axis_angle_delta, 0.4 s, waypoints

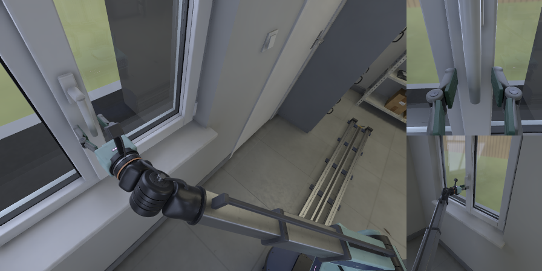R 931 518 1227, 100 -1 -1, -1 -100 0, 44. Base. Camera 566 611 1622, 33 -55 -77, -73 -66 16

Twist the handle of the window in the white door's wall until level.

position: 0.7 0.0 0.0; rotation: -0.06 -0.99 -0.13 0.5; gripper: 0.4
base: 0.0 0.0 0.0
